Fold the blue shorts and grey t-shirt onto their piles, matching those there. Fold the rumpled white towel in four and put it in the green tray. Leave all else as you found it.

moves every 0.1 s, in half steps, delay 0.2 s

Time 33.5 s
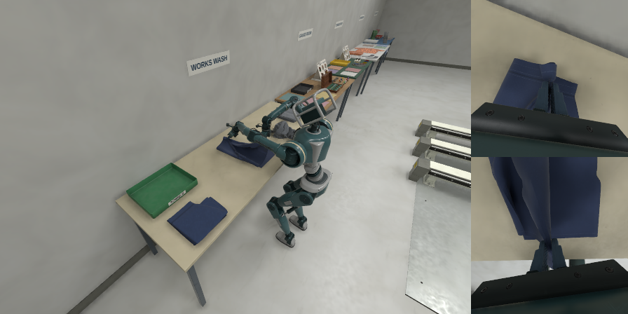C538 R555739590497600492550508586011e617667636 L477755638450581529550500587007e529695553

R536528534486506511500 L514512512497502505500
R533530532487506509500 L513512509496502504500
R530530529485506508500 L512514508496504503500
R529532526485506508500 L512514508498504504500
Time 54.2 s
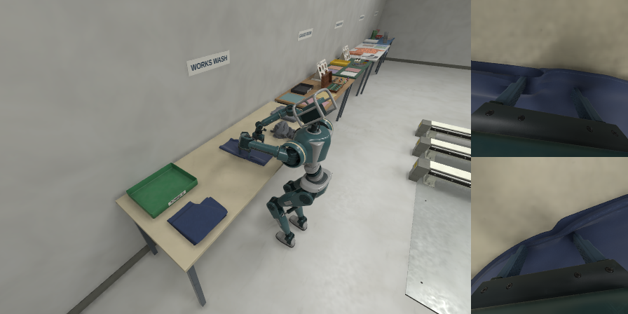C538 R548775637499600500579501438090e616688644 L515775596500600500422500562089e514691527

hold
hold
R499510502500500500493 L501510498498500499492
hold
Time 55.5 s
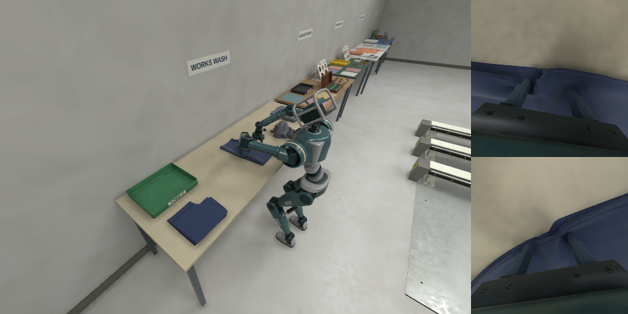C538 R548775637499600500579500438066e615688643 L515775596500600500421499562066e514691528

hold
R501510503500500500493 L501512498498500499493
hold
L499510497
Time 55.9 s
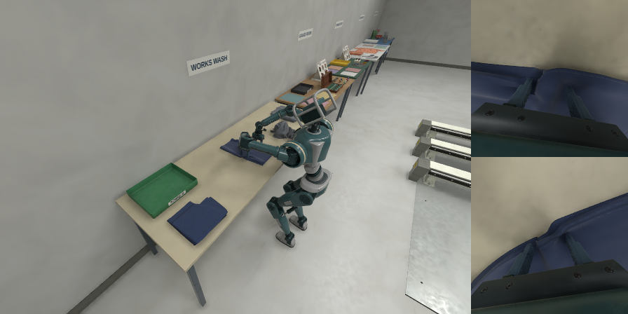C538 R547775637499600500579501438057e615688644 L515775596500600500421499562058e514691528

hold
R502512501501500498493 L499510497498500499492
L501512498
R501510503
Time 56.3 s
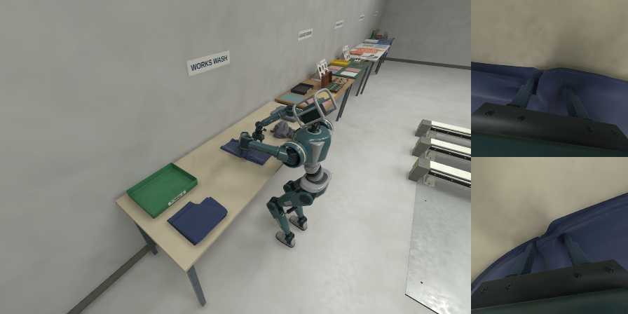C538 R547775637499600500579501438053e615688644 L515775596500600500421500562054e514691528

R501510503500500500500
R502512501500500500492 L499510497498500499493
hold
R502510501500500500492 L499512497498500499493
hold
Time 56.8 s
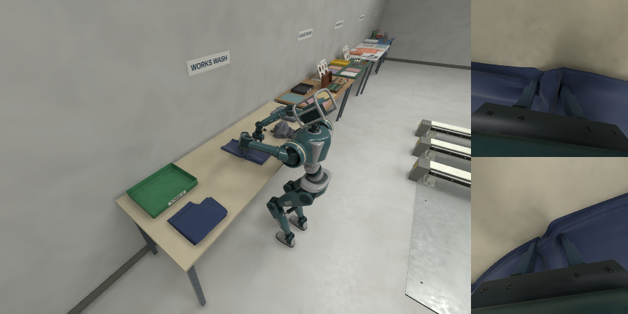C538 R548775637499600500578501438045e615688644 L515775596499600500421499562044e514691528

R499510502501500498493 L501510498498500499493
R499512502
hold
R499502502 L499502502500500500500
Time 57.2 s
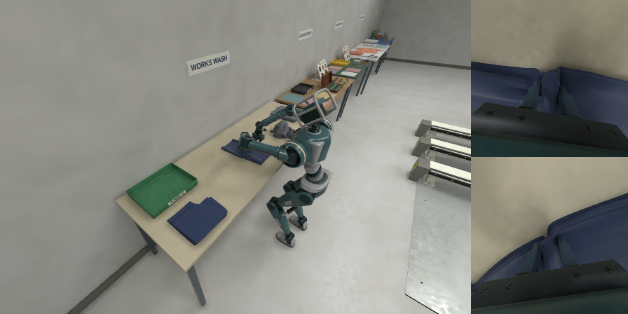C538 R547775637499600500578501438032e615688644 L515775597500600500421499562032e514691528

hold
hold
hold
hold
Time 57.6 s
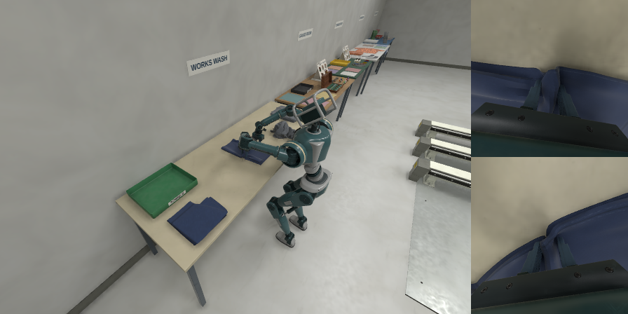C538 R547775637500600500578500438031e615688643 L514775597499600500421499562031e514691528

hold
hold
hold
R500506500 L500506500
R500508500 L500508500
hold
R500508500 L500508500
R500510500 L500510500
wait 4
R500510500500500500490 L500510500498500499490
R500510500500500500490 L500510500498500499490
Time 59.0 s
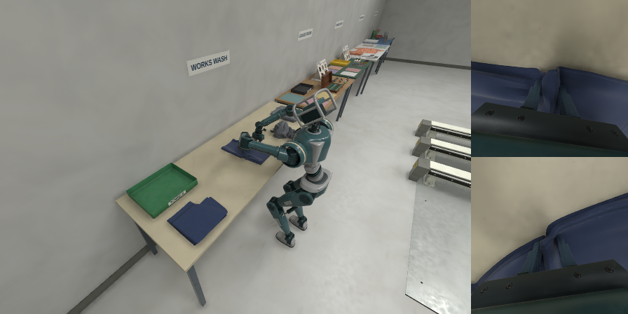C538 R547775637499600500578501438031e615688643 L515775597499600501421499562031e514691528

R499510502498500499490
hold
R502510501500500500492 L499510497500500500490
L499510497500500500490
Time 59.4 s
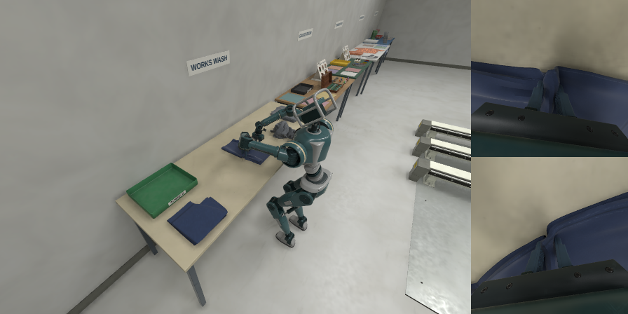C538 R547775637499600500578501438022e615688643 L514775597499600500421499562023e514691528

hold
R499508502
R499510502501500498492 L501510498498500499492
L499510497498500499492
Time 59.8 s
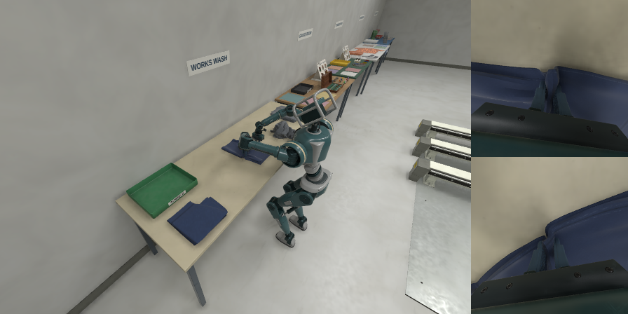C538 R547775637499600500578501438016e615688644 L514775597499600501421499562015e514691528

L499510497498500499496
hold
R502510501500500500495 L499510497498500499494
hold
R502508501
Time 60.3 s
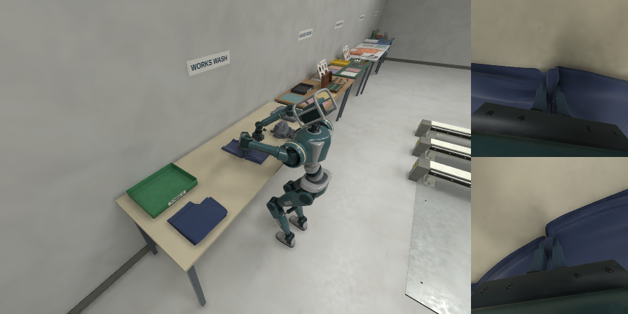C538 R547775637499600500578501438011e615688643 L514775597499600501421499562012e514691528

R502510501
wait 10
R503496499499500497500 L502496496
R503480499 L502480496
R503468499 L502470496
R503464499 L504464497
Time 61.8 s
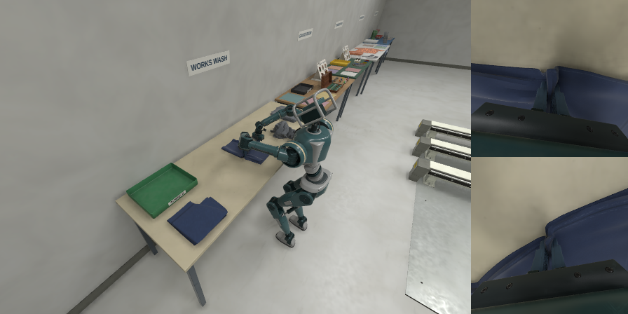C538 R547774637499600500578501438008e615688643 L514774597500600501421499562010e514691527

R503464499 L504462497
R503464499499500497500 L503462499
R503462499 L503464499
R503462499 L502464496498502499500
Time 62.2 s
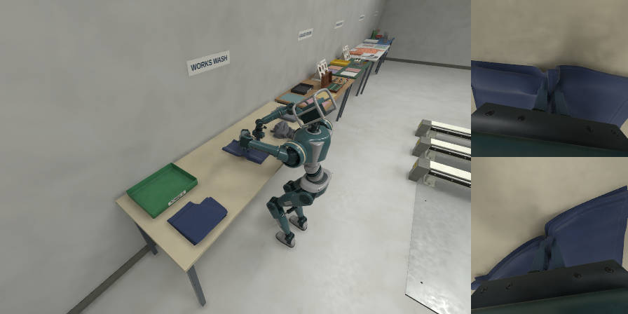C538 R548767637499600500579500438008e617684644 L515767596500600500421500562009e514687526

R503464499 L504464497
R504464497 L504462497
R504464497 L503462499
R503466499 L502466496
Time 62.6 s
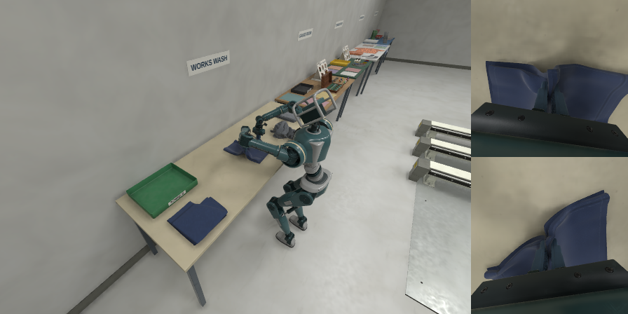C538 R548758636500600500579500438008e619679644 L516759596500600500422500562009e514683524

R500480500 L501480498
R500494500
L500500500
R500500500501500498500
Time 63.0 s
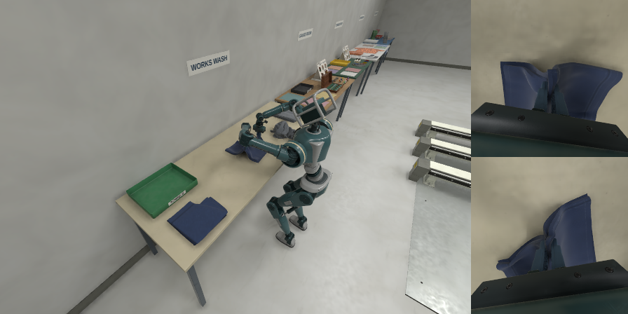C538 R549753636500600500579500438008e620676644 L516753595500600500422500562009e514681523

hold
hold
hold
R503478499 L503476499
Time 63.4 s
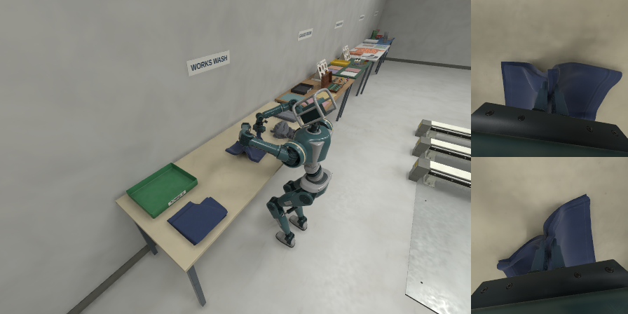C538 R549753636501600500579499438008e620676644 L516753595500600499422500562009e514681523

R504456497 L505454498
R505442498 L505442498
R506444496e513468496 L506446496e508472493
R508446497499500502500e516468495 L506446496500498500500e508468493
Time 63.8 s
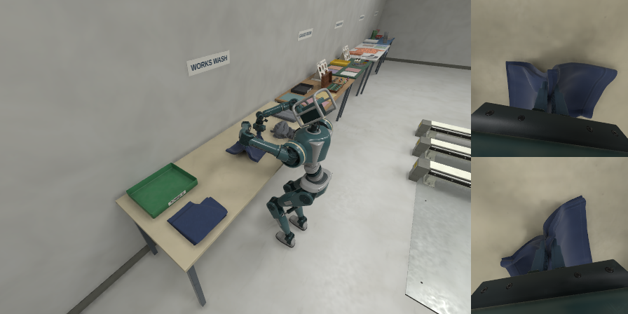C538 R549748636501600500579499438008e621674643 L517748595500600500422500562009e514679522

R509448496 L508446497
R509446496 L508446497
R509448496 L508446497
R509448496500502500500 L507446495
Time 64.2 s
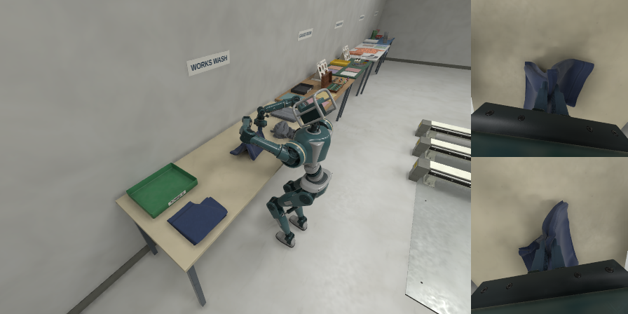C538 R551735635500600500579500438008e625667643 L518735594500600500421500562009e516672520

R511448496 L509446496500502500500
R512448495500504500500 L510446498
R513446496500504500500 L510448498500504500500
R515448497501504498500 L512448499500504500500
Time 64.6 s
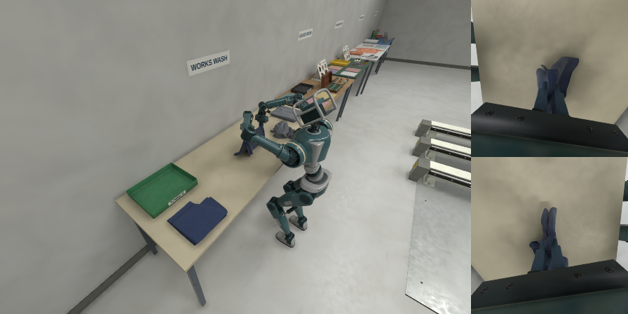C538 R553726634500600500578500438008e627663642 L520725594500600500422500562009e517668519

R518448496500504500500 L513450500500504500500
R519450494498504499500e520472492 L513450500500504500500
R522450496498504499500 L515448501500504500500
R522450496500506500500 L515448501500504500500
